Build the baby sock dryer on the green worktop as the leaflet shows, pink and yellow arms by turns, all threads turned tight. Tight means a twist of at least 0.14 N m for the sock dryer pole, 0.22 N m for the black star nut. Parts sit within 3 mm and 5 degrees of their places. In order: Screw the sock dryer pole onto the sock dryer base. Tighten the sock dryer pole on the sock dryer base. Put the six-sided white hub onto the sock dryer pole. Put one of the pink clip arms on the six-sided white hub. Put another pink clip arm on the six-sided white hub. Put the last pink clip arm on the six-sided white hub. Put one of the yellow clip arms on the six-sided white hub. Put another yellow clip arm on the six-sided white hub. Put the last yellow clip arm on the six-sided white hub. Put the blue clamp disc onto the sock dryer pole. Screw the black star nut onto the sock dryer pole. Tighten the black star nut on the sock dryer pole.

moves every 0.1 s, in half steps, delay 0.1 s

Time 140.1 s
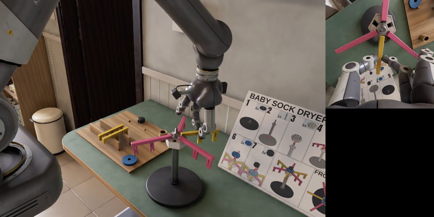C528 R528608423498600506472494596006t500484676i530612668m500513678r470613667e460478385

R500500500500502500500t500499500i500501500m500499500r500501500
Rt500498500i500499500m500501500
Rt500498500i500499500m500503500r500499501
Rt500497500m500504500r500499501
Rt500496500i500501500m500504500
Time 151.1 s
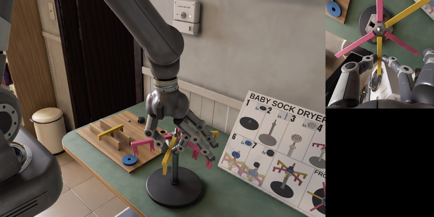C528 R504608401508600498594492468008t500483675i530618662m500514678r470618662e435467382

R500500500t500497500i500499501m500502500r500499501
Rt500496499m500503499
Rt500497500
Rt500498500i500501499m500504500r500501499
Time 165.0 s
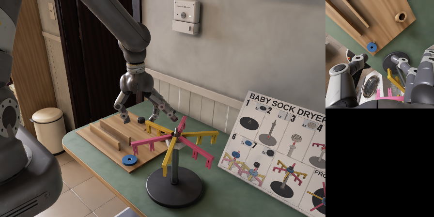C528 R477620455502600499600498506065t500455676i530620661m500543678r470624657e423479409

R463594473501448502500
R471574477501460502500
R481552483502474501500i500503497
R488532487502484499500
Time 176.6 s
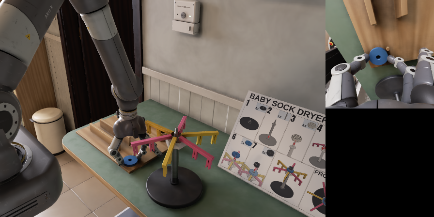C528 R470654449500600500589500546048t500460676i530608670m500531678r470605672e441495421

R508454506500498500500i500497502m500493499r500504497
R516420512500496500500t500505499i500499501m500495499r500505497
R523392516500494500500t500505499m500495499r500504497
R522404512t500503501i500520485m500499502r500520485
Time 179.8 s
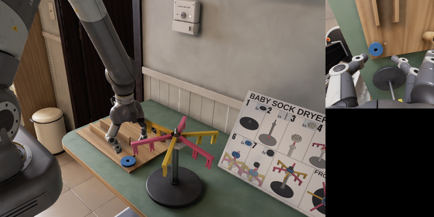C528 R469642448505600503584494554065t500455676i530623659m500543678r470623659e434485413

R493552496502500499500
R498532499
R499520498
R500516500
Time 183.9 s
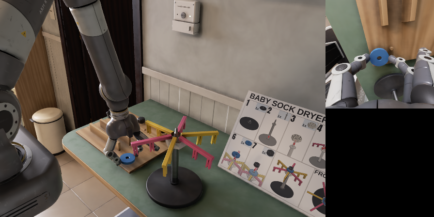C528 R467652447508600505583491555050t500461676i530608670m500535678r470609670e438490418

R505474505500498500500
R513442511
R523410516500498500500
R532388518498496501500
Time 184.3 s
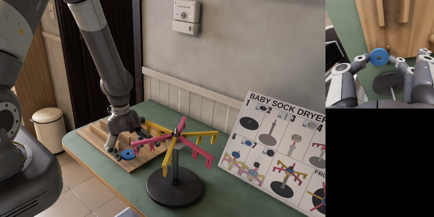C528 R469643449508600506583491556050t500461676i530608670m500535678r470609670e433483412

R535376515498496501500
R536376509498496501500
R536376502498496501500
R539374497498496501500
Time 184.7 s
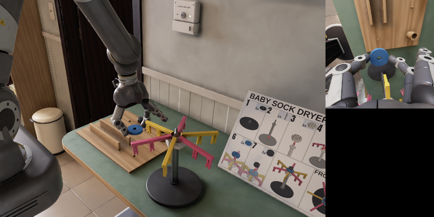C528 R477616451507600506581491558050t500461676i530608670m500535678r470609670e428472396

R539374491498496501500
R539376485498496501500
R540378478498496501500
R542380474498496501500
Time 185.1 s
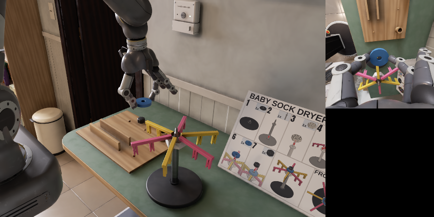C528 R485588449507600506579491561050t500461676i530608670m500535678r470609670e426465380

R544382465498496501500
R546386456498494501500
R549394445498494501500
R554410435498496501500
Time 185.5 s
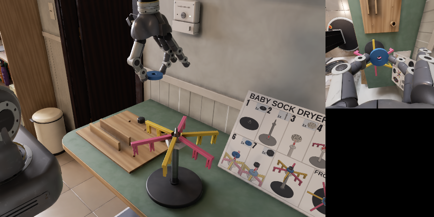C528 R495562440507600507576491564050t500461676i530608670m500535678r470609670e425462367

R557462422498496501500
R555520416498496501500
R542576434498496501500
R524610460498496501500
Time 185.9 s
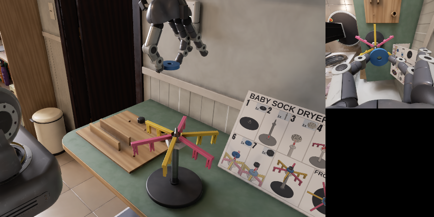C528 R506558424506600507574491566050t500461676i530608670m500535678r470609670e427461364

R512624478498496501500
R507620488e525516558
R504604493499498498500e522516554
R499584496e521514544
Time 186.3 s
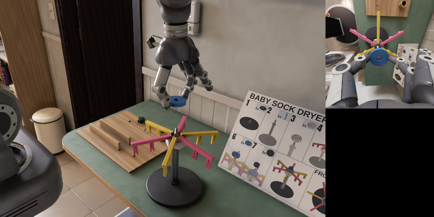C528 R509585419505600506573493568050t500461676i530608670m500535678r470609670e432465376

R499558498
R500536500
R500516500
R498504501502498499500
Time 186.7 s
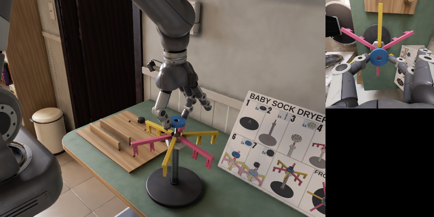C528 R509596419505600505572492569050t500461676i530608670m500535678r470609670e435466380

hold
hold
hold
R500512500
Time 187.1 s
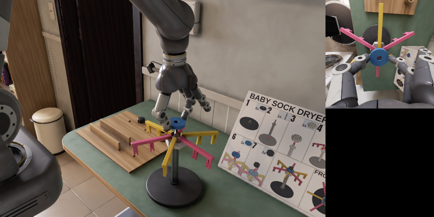C528 R509596419506600506572492569050t500461676i530608670m500535678r470609670e435466380

R500524500
R502530499
R502530499
R500526500
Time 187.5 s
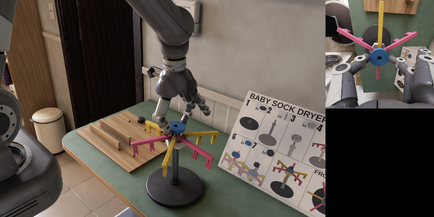C528 R509602419505600506572492569050t500461676i530608670m500535678r470609670e438468384

R500518500501500498500
R500508500
hold
hold
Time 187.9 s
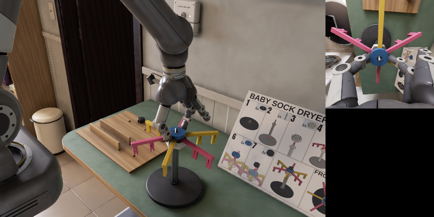C528 R509605419506600507572491569050t500461676i530608670m500535678r470609670e439469385

hold
Rt500504499m500495499
Rt500501500m500499500
Rt500498500m500501500
Rt500497500m500503500
Rt500496500m500504500
Rt500492500i500505497m500508500r500504497
Rt500494500i500507495r500508494
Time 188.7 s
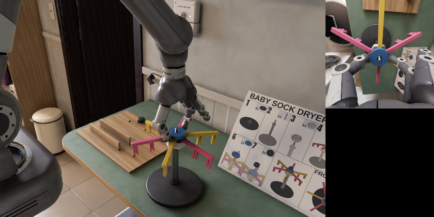C528 R509605419506600507572491569056t500459676i530608670m500538678r470609670e439469385

Rt500496500r500508494
R498496501t500505500i500514489m500495500r500513489
R498474501t500510500
R496452509t500501500m500498500
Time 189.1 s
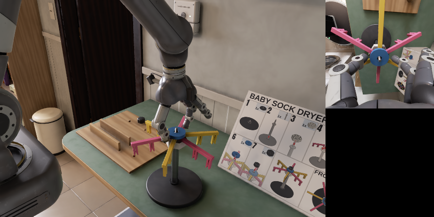C528 R509604419506600507572491569063t500456676i530618663m500542678r470619662e437468383

R486450546499498502500t500505500i500503497m500493499r500501500
R472462587497496503500t500505500i500503497m500495500r500501499
R465492612496496501500t500504499i500502498m500495499r500500501
R462520617498496501500t500503500i500504496m500498500r500502499
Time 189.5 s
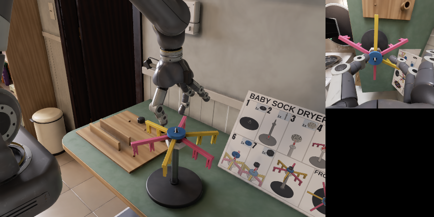C528 R505594432505600506571492570050t500461676i530621661m500535678r470623658e434468386

R463536612499494502500t500502500i500504497m500497500
R463544610499494502500t500504499i500501499m500493499r500498502e497542578
R464550610501494502500t500501500i500503497m500499500r500500499e495548578
R462552608500494500500i500502498m500502500e498550575
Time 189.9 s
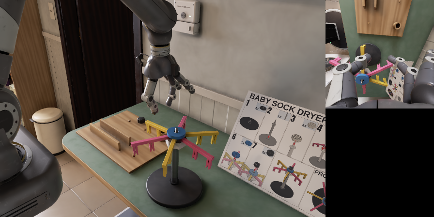C528 R498601454504600504568495573045t500464676i530622659m500532678r470624657e434475399

R465554605500494500500e502554572
R467558605501494502500m500502501r500505496e502560572
R467560605501494502500i500501499r500505496
R465562603501494502500
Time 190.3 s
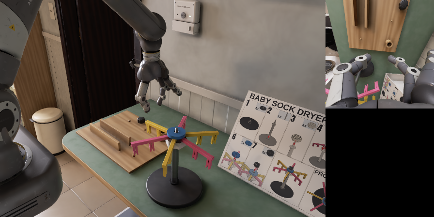C528 R489615480502600502565497576046t500464675i530624657m500534678r470621660e434491420

R467562603500494500500
R468562600502494499500
R467562599502496501500
R472560591501496502500
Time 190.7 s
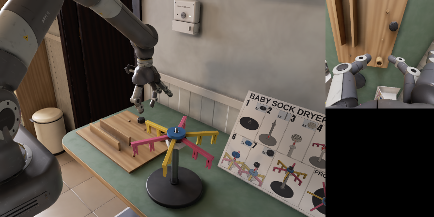C528 R481629503501600501561499579046t500464676i530625657m500534678r470625657e434511434

R476552577
R482542561502498499500
R487528543
R494518524
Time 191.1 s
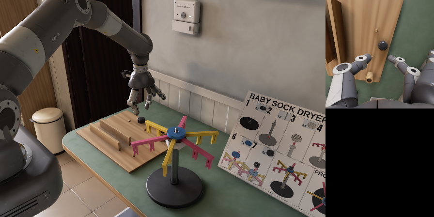C528 R476640519501600499560500580046t500464676i530625657m500534678r470625657e435527441

R499508511502498501500
hold
R502498499502500499500
hold
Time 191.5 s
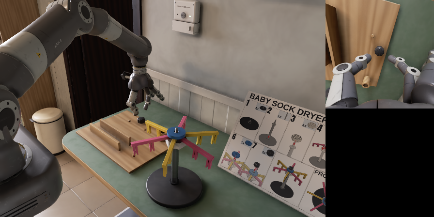C528 R475641521500600500559500581046t500464676i530625657m500534678r470625657e435529442

R500500500
hold
hold
hold
R500518500500494500500
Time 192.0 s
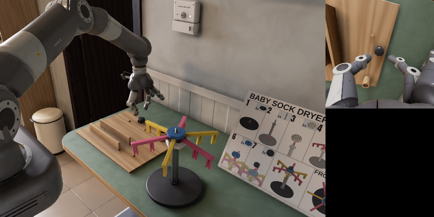C528 R475641521500600501559499581046t500464676i530625657m500534678r470625657e435529442

R502538499500488500500
R502548499500488500500
R500546500
R500536500502498499500
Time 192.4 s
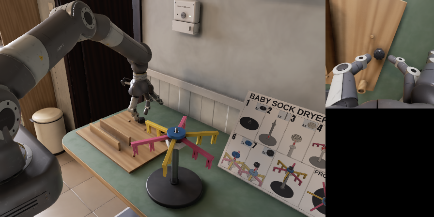C528 R475651521500600500553500585046t500464676i530625657m500533678r470625657e436535443

R500522500
R500510500
hold
hold
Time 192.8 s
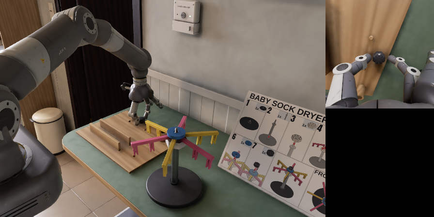C528 R475654521501600501553499585046t500464676i530625657m500533678r470625657e437537443

hold
Rt500503501m500495500
Rt500504501
Rt500505500m500494500
Rt500506500m500494500
Rt500506500m500494500
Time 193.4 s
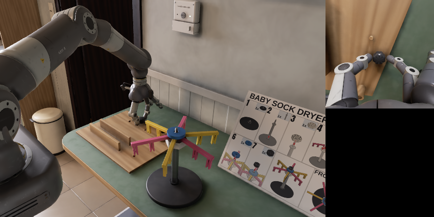C528 R475654521501600501553499585037t500468676i530625657m500528678r470625657e437536443

Rt500505500m500494500
Rt500502500m500498500
Rt500506498i500498502m500491497r500499501
Rt500511496i500493506m500482493r500495504
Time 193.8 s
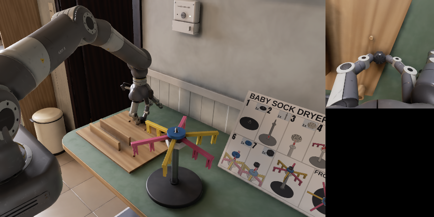C528 R475654521501600501553499585030t500471676i530625657m500525679r470625657e437536443

Rt500516494m500476490r500492506
R499494498i500492506r500492506
R502472493500496500500i500492506m500476491r500492506
R506446484500488500500t500515495i500492506r500492506
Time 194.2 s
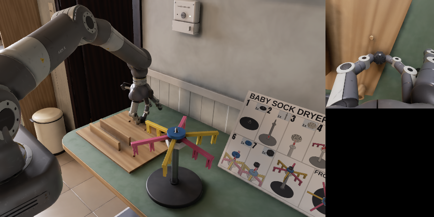C528 R475651521501600501552499586027t500473675i530616664m500523678r470616664e437534443

R515424456500472500500i500492505r500492505
R525412426500458500500i500492505r500492505e505390457
R531412410498450501500i500492505r500492505
R533418401498444501500i500492505r500492505
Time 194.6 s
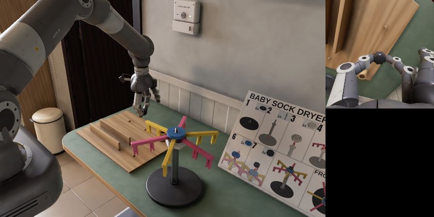C528 R479636510501600502530498595027t500473675i530607670m500523678r470607669e437518437

R534424399498442501500i500492505r500492505
R537428396496440501500i500493503r500492504
R537432394496438501500
R536434392498436501500
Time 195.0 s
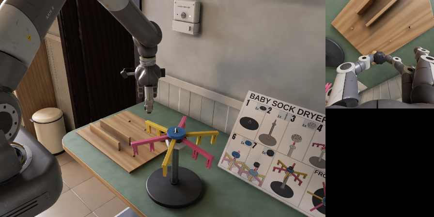C528 R487619487500600502485498599027t500473675i530598675m500523678r470598675e442495421

R538436392498436501500i500497501r500497501
R539438389496436499500
R539444389496438499500
R537446388496438501500
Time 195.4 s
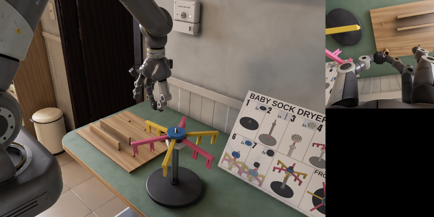C528 R496604460500600502435499576027t500473675i530595676m500523678r470594676e446477396

R538448385498440501500
R540452385498442501500
R539458387496446501500
R538466392496450501500
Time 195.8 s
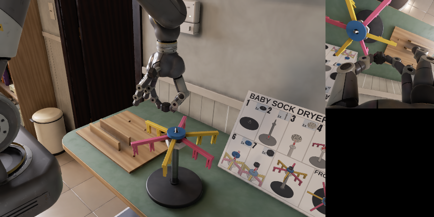C528 R503594438500600501410499544027t500473675i530594676m500523678r470594676e446470382

R534484405498460501500
R525502426498472501500
R515516458498482501500
R506522486498492501500e507504510
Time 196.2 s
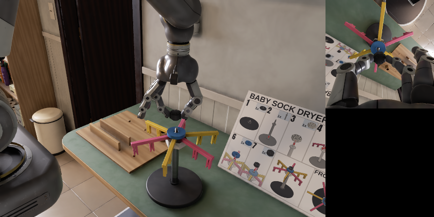C528 R509592419499600501401499517027t500473675i530594676m500523678r470594676e444467371

R501516498
R500506500
hold
hold
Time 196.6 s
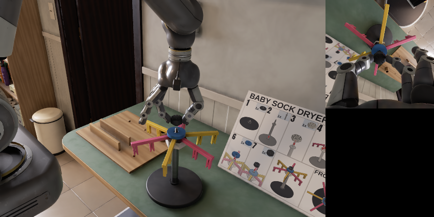C528 R509595419499600500401499516027t500473675i530594676m500523678r470594676e445467373

hold
hold
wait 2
R500504500
R500510500
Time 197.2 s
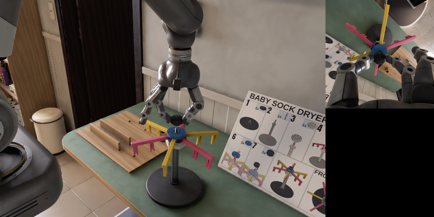C528 R509595419499600500401499516027t500473675i530594676m500523678r470594676e445467373

R500512500
R500512500
R499510498
R499510498
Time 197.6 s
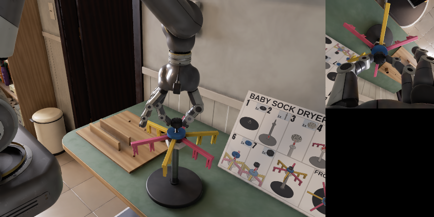C528 R509598419499600500401499516027t500473675i530594676m500523678r470594676e446468374

R500510500
R500512500
R500510500
R500508500
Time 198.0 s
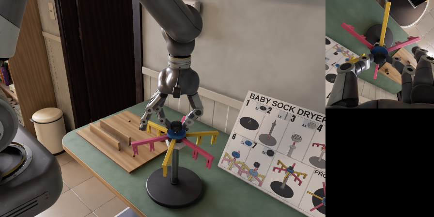C528 R509600419499600500401499516027t500473675i530594676m500523678r470594676e447468374

hold
hold
R500504500500528500500
R500502500500560500500t500514496m500477492
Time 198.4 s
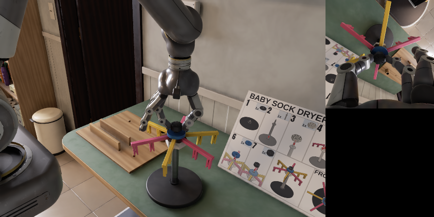C528 R509600419499600500402499519027t500473675i530594676m500523678r470594676e448468375

R500502500498582501500
R500504500498598501500m500478492
R498502501500604500500
R498502501500602500500t500513496m500479492
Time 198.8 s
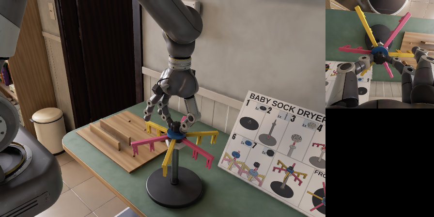C528 R509600419499600501443499582027t500473676i530594676m500523678r470594676e446469377

R500504500501602502500
R500502500501604502500
R499502502500604500500
R499502502500602500500
